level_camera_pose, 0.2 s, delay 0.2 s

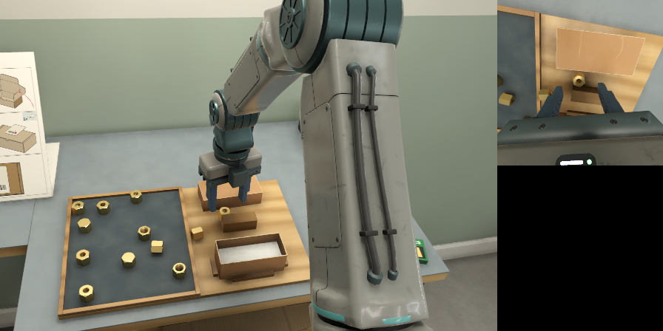R 13 643 643, 0 100 1, 89 0 46, 58. Base. Camera 1509, 6 65 76, 100 -9 0
R503661411500600501589500546058 B500500500

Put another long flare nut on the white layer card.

R502663412500600500586500551058
